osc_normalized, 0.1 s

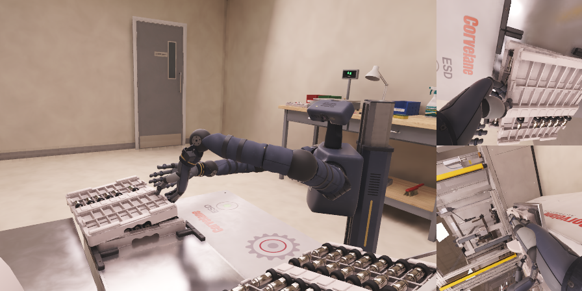R 676 318 847, 12 78 62, 73 35 -58, 28, tips 56 104 74, 27 141 101, 5 153 102, -18 145 97, -40 123 85. L 651 505 801, 92 13 -38, 37 6 93, 10, tips 17 -57 118, 21 -80 125, 4 -82 125, -12 -81 122, -27 -83 109. Camera 260 1369 1158, 21 -95 -21, -97 -22 4

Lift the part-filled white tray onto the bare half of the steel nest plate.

[0.000, 0.000, 0.000, 0.000, 0.000, 0.000, 0.41, 0.000, 0.000, 0.000, 0.000, 0.000, 0.000, 0.000, 0.000, 0.000, 0.000, 0.000, 0.000, 0.000, 0.000, 0.000, 0.000, 0.000, 0.000, 0.000, 0.000, 0.000, 1.00, 0.000, 0.000, 0.000, 0.002, 0.011, 0.001, 0.000, 0.000, 0.000, 0.000, 0.000, 0.000, 0.000, 0.000, 0.000]
